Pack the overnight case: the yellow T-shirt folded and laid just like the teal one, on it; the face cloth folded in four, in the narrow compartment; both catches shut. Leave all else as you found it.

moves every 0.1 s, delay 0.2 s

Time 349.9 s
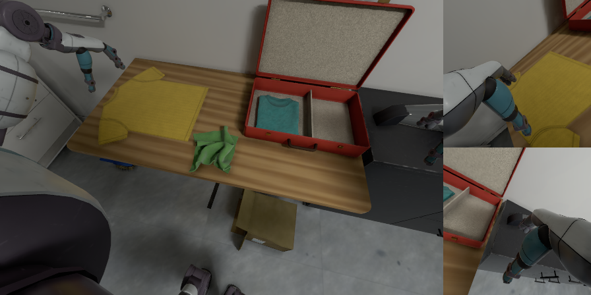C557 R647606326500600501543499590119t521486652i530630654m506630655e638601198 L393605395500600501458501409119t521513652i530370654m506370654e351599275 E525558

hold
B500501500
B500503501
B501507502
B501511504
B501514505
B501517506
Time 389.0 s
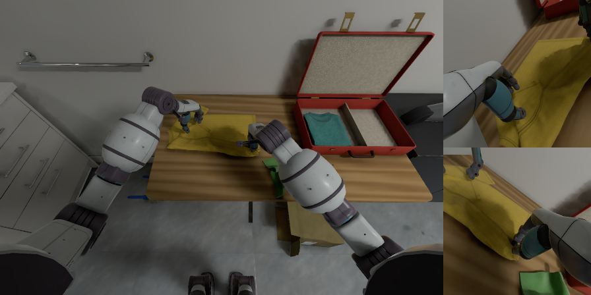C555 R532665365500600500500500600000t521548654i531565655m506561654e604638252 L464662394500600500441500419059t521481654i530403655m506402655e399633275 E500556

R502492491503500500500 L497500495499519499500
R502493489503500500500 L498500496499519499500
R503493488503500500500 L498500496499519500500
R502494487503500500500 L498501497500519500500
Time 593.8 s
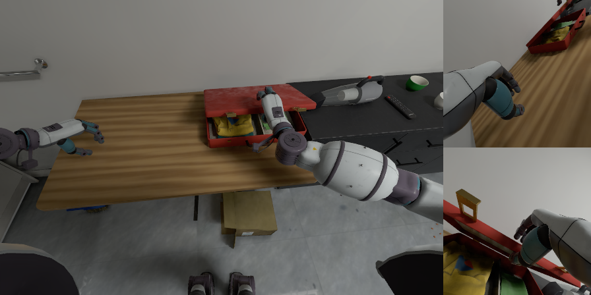C556 R538628389491564577492423563040t521528654i530588655m506588654e642599268 L377639348510598518454521414035t521470653i530415655m506414654e326546219 E500556

hold
R501508497501500500500
R501516493502500500500
R501521492503500500500e498509491
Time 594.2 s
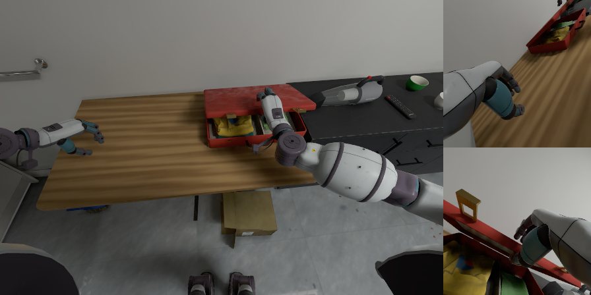C556 R538629388491563577493422563040t521528653i530588655m506588655e642599268 L377639348510598518454521414035t521470653i530415655m506414654e326546219 E500556

R501519493504500501500e497508493
R501519494504500501500
R500519494503500500500t500501499
R500517496503500500500
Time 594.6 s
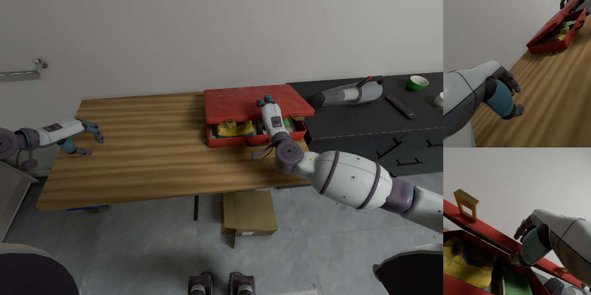C556 R538636386491560580493420560040t521528653i530588655m506588654e641603265 L377639348510598518454521414035t521470653i530415655m506414654e326546219 E500556

R500516496503500501500t501500500
R501514497
R501512497502500500500
R500509498502500500500
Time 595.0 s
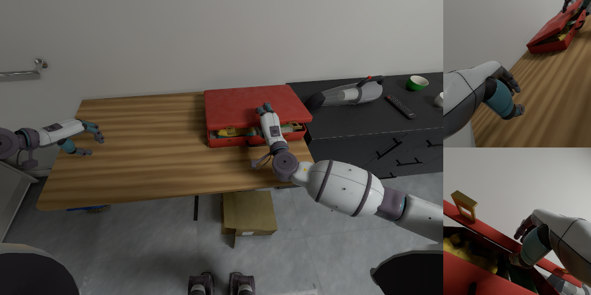C556 R539643384490556582494417556040t521528653i530588655m506588654e639607262 L377639348510598518454521414035t521470653i530415655m506414654e326546219 E500556

R500508498502500500500
R500506497t500502500
R500505497
R500503496
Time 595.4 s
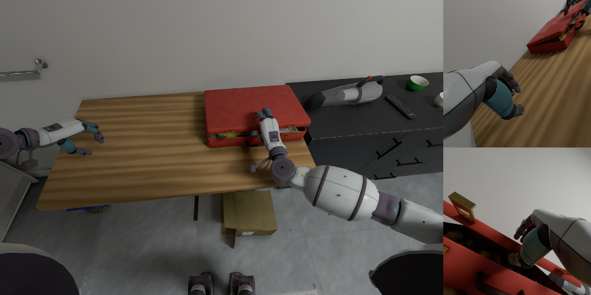C556 R539647383490554584494416553041t522527653i530588655m506588654e638609260 L377639348510598518454521414035t521470653i530415655m506414654e326546219 E500556

R501501496t499502499
R501501495
R501501494e502498500
R500501494
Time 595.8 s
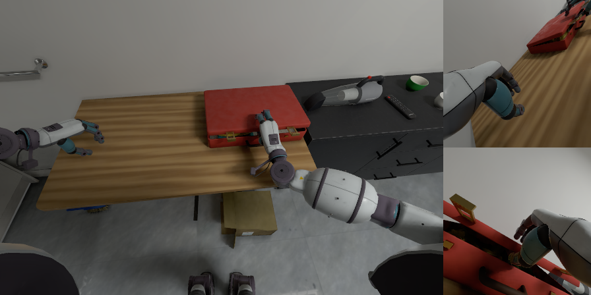C556 R539649381490553584494415553040t522528653i530588655m506588654e638610259 L377639348510598518454521414035t521470653i530415655m506414654e326546219 E500556

R501501494
R501501495
R501501494t500501500
R500501494
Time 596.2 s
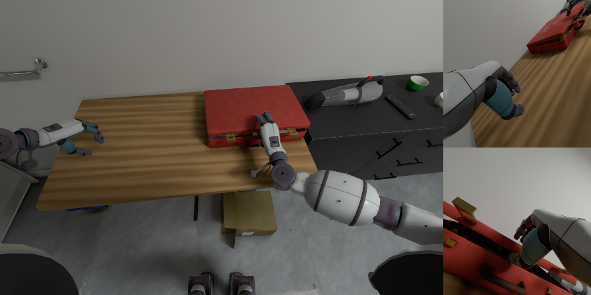C556 R539649379490553584494415553040t521528653i530588655m506588654e638609258 L377639348510598518454521414035t521470653i530415655m506414654e326546218 E500556

R500502494
R501503494
R501503494
R501503494t500500501
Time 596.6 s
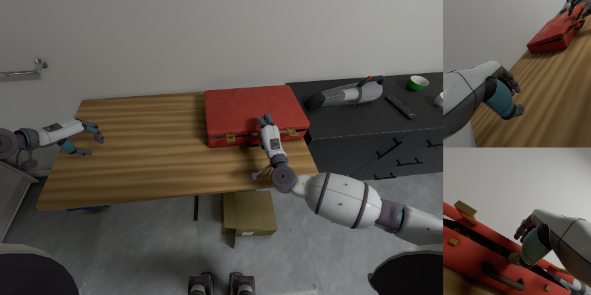C556 R539650377490553584494415553040t521528653i530588655m506588654e639609257 L377639348510598518454521414035t521470653i530415655m506414654e326546219 E500556

R501502495
R501501495t500499501
R501500495t500499500
R500500496
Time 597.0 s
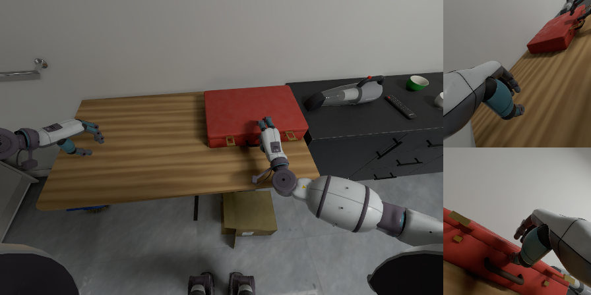C556 R540651374490554584494416553039t521529653i530588655m506588654e640609256 L377639348510598518454521414035t521470653i530415655m506414654e326546219 E500556

hold
hold
hold
R499494499t500497500i500503500m500503500
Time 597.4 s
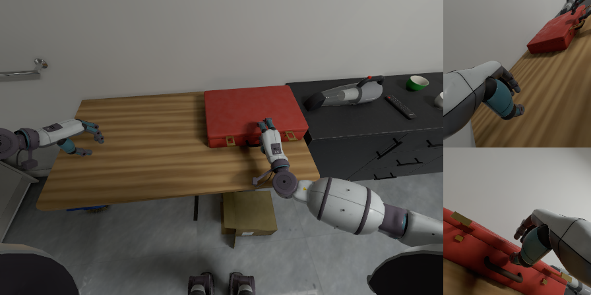C555 R540651373490553584494415553040t521528654i530588655m506588654e640609255 L377639348510598518454521414035t521470653i530415655m506414654e326546219 E500556

R497487498t500493500i500506500m500507500
R495481496t500490500i500509500m500510500e504494503
R493481496499500500500t500489500i500511500m500511500e503494504
R490481496t500489500i500511500m500511500e501496504
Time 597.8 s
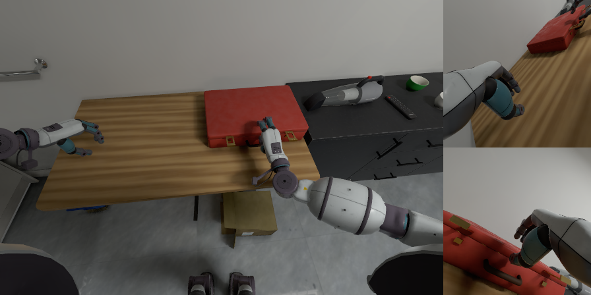C556 R539648372490553584494415553045t521525654i530591655m506591655e640608255 L377639348510598518454521414035t521470653i530415655m506414654e326546219 E500556

R488481496499500500500t500489500i500511500m500511500
R485485495
R482486495499500500500
R477488496
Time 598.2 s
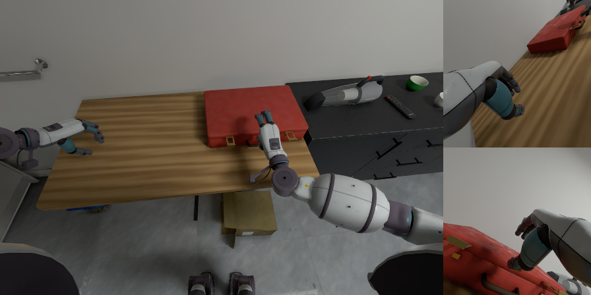C556 R536641371490554583494416554072t521512654i530604655m506605655e641607257 L378639348510598518454521414035t521470653i530415655m506414654e326546219 E500556

R474489496i500501500
R472493495499500500500e484513511
R472494495e483513512
R473496497e482514510
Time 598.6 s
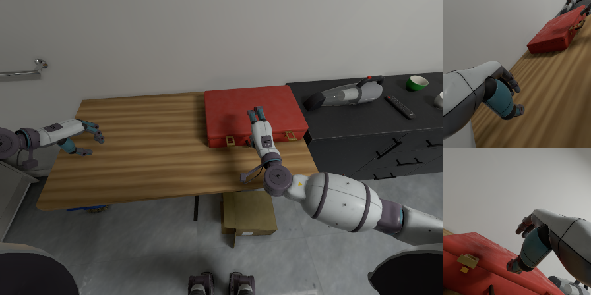C555 R527636369490555583494417555080t521508654i530608655m506609655e637611259 L377639348510598518454521414035t521470653i530415655m506414654e326546219 E500556

R476499498e482514508
R478501498e483513507
R480502497e484512506
R482502498
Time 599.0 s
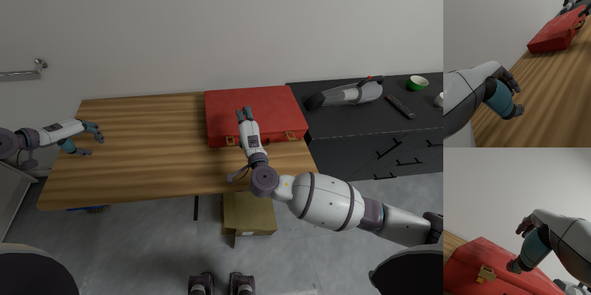C556 R516634367490556582494417556081t521508654i530608655m506609655e629617263 L378639348510598518454521414035t521470653i530415655m506414654e326546219 E500556

R484501499
R491502499
hold
hold
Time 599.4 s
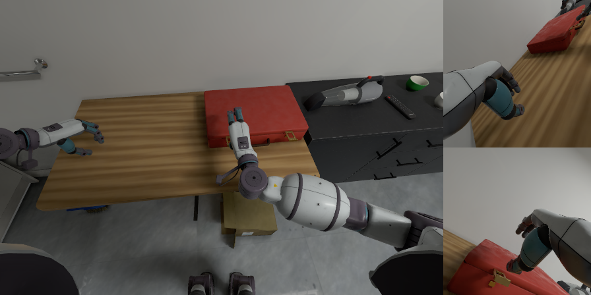C556 R508635367491556582494417555081t521508654i530608655m506609655e623621265 L377639348510598518454521414035t521470653i530415655m506414654e326546219 E500556

hold
hold
R500502501
R500505500
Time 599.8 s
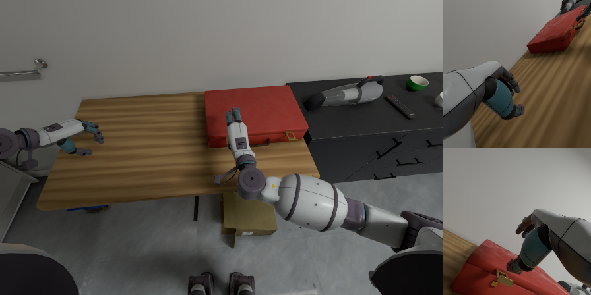C556 R507635366490556582494417555081t521508654i530608655m506609655e623622265 L377639348510598518454521414035t521470653i530415655m506414654e326546219 E500556

R500507500
R500507500
R500507500
R500508499
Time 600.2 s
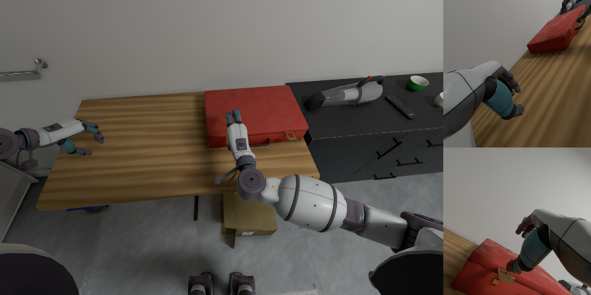C556 R507637366490556582494417556081t521508654i530608655m506609655e622622264 L378639348510598518454521414035t521470653i530415655m506414654e326546219 E500556

R500509498
R500510497
R500511497e500500499
R500511498
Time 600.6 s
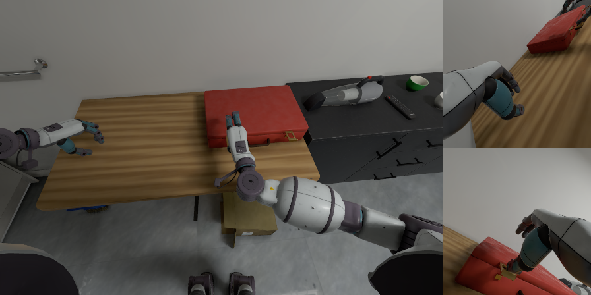C556 R507640366490556582494417555080t521508654i530608655m506609655e622623263 L378639348510598518454521414035t521470653i530415655m506414654e326546219 E500556

R501510500
R500512500
R500511502t501499500
R499511502
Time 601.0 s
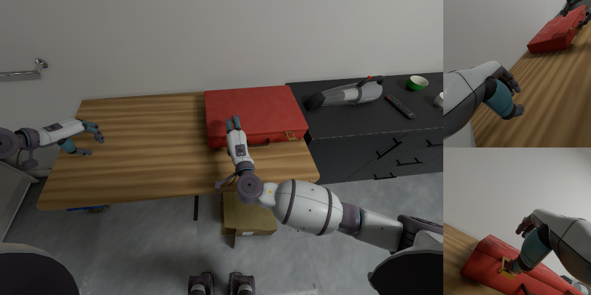C556 R507644365490556582494417555080t521508654i530608655m506609655e621624263 L378639348510598518454521414035t521470653i530415655m506414654e326546219 E500556

R499510503
R499511504
R500510506
R500509507
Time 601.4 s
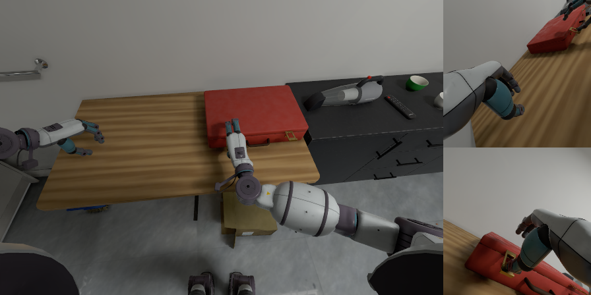C556 R507649366490556582494417556081t522508654i530608655m506609655e620625262 L377639348510598518454521414035t521470653i530415655m506414654e326546219 E500556

R500508507
R499507507
R499507507t499499499e497500506
R499505507
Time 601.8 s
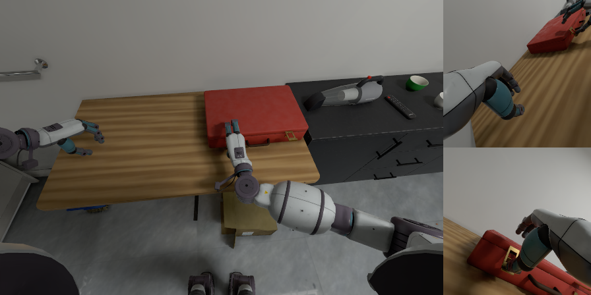C556 R507653369490556582494417555080t522508654i530608655m506609655e619626263 L377639348510598518454521414035t521470653i530415655m506414654e326546219 E500556

R499504507
R499504507
R499503506t500497500
R499502505t500496500
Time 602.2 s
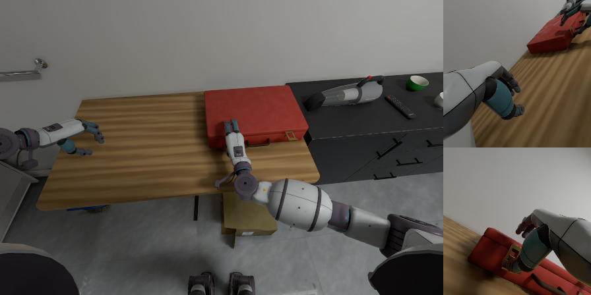C556 R507655372490556582494417556079t521509653i530608655m506609655e617626265 L377639348510598518454521414035t521470653i530415655m506414654e326546219 E500556

R500502503
Rt500495500
Rt500494501
hold
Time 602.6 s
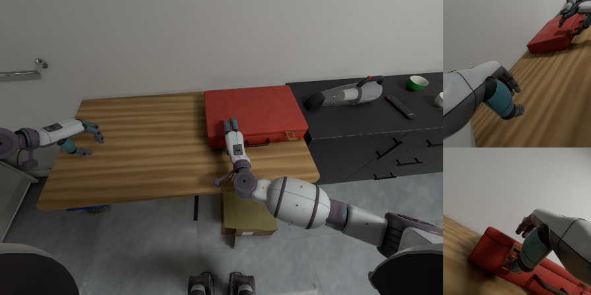C555 R506656374490556582494417556078t521510653i530608655m506609655e616626266 L377639348510598518454521414035t521470653i530415655m506414654e326546219 E500556

Rt500493500
R500503503
R500503504t500492500
R500504505t501491500
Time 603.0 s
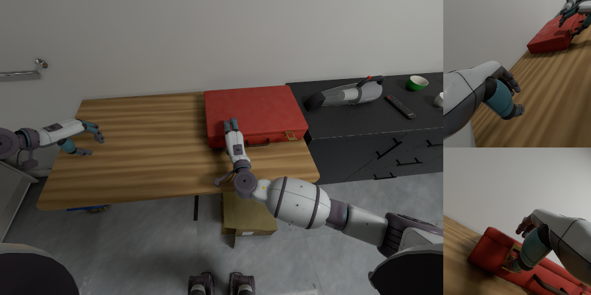C555 R506655374490556582494417556078t521510654i530608655m506609655e616626266 L377639348510598518454521414035t521470653i530415655m506414654e326546219 E500556

R500504506
Rt501491499
Rt501490499
hold
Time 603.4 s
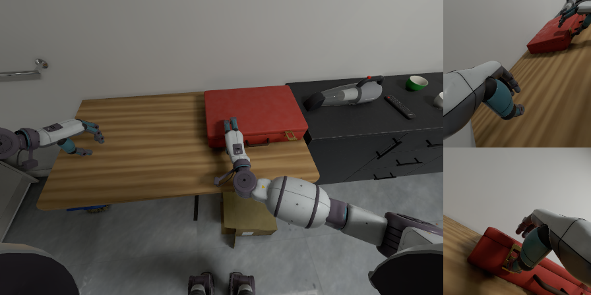C555 R506655374490557582494418556079t521510654i530608655m506609655e616626266 L377639349510598518454521414035t521470653i530415655m506414654e326546220 E500556

hold
R502502496
R503500489t502490499
R505496486
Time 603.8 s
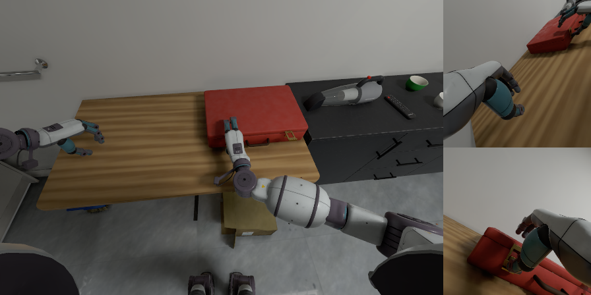C555 R506655375490557582494418557079t521509653i530608655m506609655e616626266 L377639348510598518454521414035t521470653i530415655m506414654e326546219 E500556

R506492486t500495500e510495495
R511487489t499505501
R516485492t499507501
R523483495t499506500
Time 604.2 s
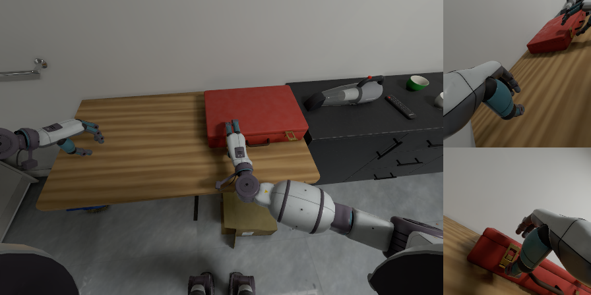C556 R508653369490556582494417556089t522500652i530608655m506609655e619625263 L377639348510598518454521414035t521470653i530415655m506414654e326546218 E500556

R528482498
R531484499e527478494
R531484501t500501500e526476495
R531485503e525476494
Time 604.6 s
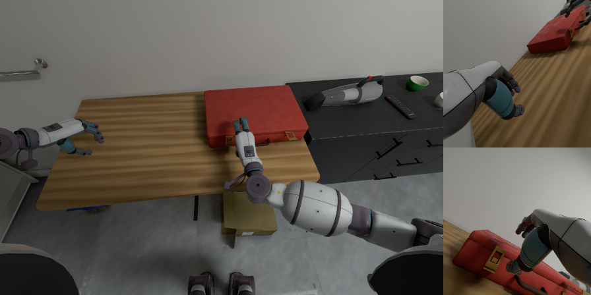C556 R517647367490556582494417556081t521507653i530608655m506609655e628619260 L378639348510598518454521414035t521470653i530415655m506414654e326546219 E500556

R531486504e523476493
R532489503e523476492
R533488504e523475492
R534490505e522475491
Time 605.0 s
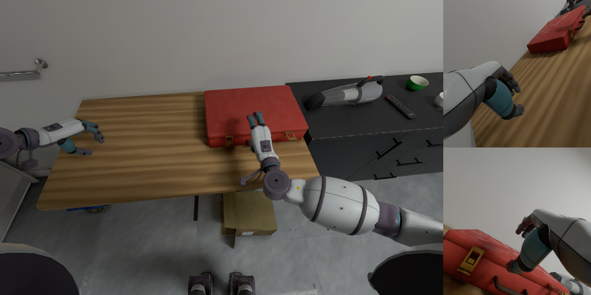C556 R530640368490556582493417556081t521507653i530608655m506609655e638610258 L378639348510598518454521414035t521470653i530415655m506414654e326546219 E500556

R534490505e521475491
R534492504e519475491
R533495504
R532496505
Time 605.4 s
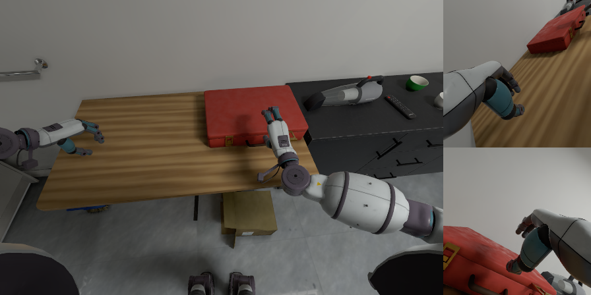C556 R544636370490556582494417555081t521507653i530608655m506609655e648599254 L377639348510598518454521414035t521470653i530415655m506414654e326546219 E500556

R530498505
R528500504
R527501504
R525501505
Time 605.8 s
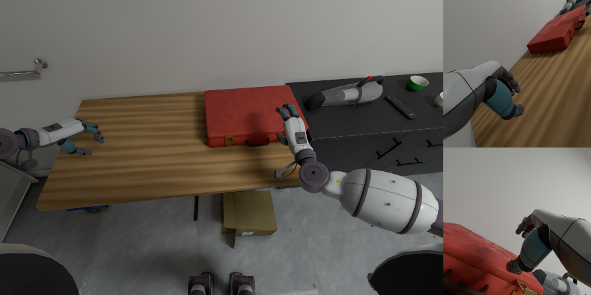C556 R557634371490556582494417556081t521507653i530608655m506609655e654590250 L377639348510598518454521414035t521470653i530415655m506414654e326546219 E500556

R523501505e508485497
R520502504
R517503503
R510502502
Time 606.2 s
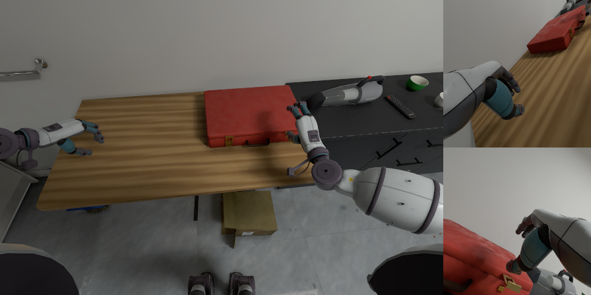C555 R567634373490556582494417556081t521507653i530608655m506609655e658583247 L377639348510598518454521414035t521470653i530415655m506414654e326546219 E500556

hold
R500500500
hold
hold
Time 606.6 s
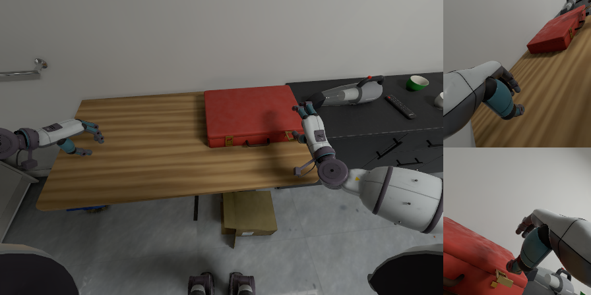C556 R572635374490556582494417556081t521507653i530608655m506609655e659581246 L377639348510598518454521414035t521470653i530415655m506414654e326546218 E500556

R500502500
R500504500
R500506500
R500506500
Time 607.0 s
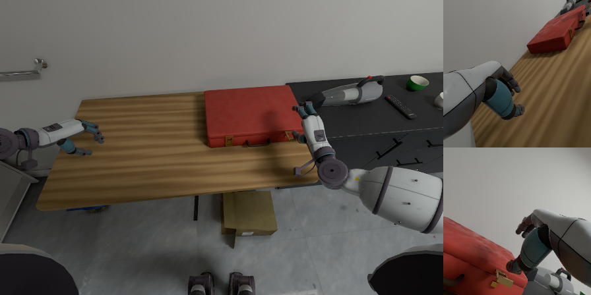C556 R572635374490556582494417556081t521507653i530608655m506609655e659581246 L378639348510598518454521414035t521470653i530415655m506414654e326546219 E500556

R500507500
R500508499
R501508498
R501508498
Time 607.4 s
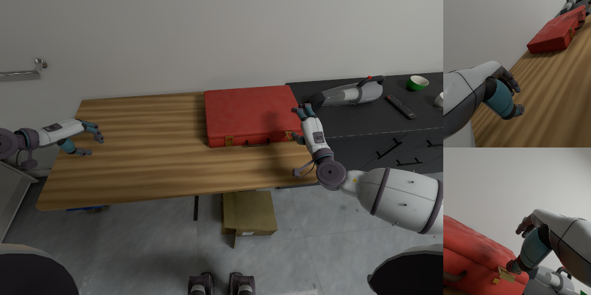C556 R572637374490556582494417556081t521507653i530608655m506609655e659582246 L378639348510598518454521414035t521470653i530415655m506414654e326546219 E500556

R500509498
R500510498
R500510498
R500509499
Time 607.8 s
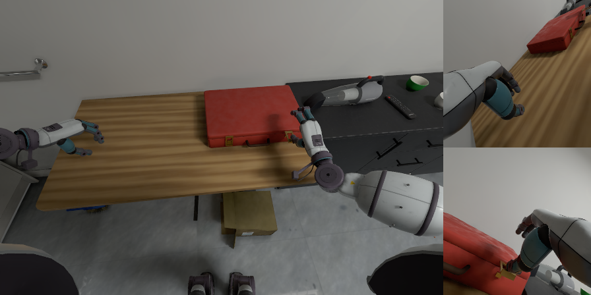C556 R572641373490556582494417556081t521508653i530608655m506609655e658584246 L377639348510598518454521414035t521470653i530415655m506414654e326546219 E500556

R500510500
R500510501
R500511502t500499500
R500510503
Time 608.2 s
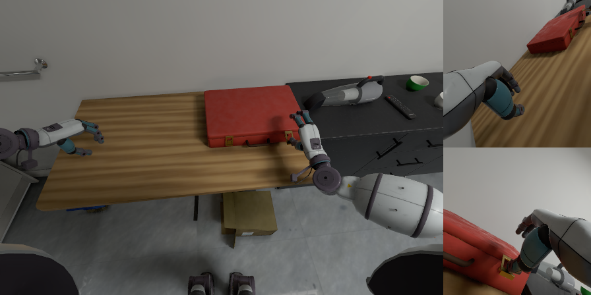C556 R572645373490556582494417556080t521508653i530608655m506609655e657586246 L377639348510598518454521414035t521470653i530415655m506414654e326546219 E500556

R499510503
R499509504
R499509505
R500508506e496504506
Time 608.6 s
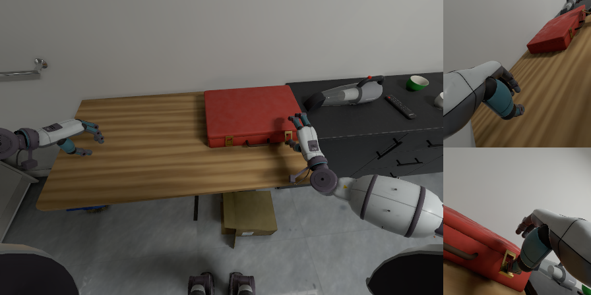C556 R572649374490556582494417556081t521508653i530608655m506609655e655589246 L377639348510598518454521414035t521470653i530415655m506414654e326546219 E500556

R500508506
R499506507
R499507506
R499505507
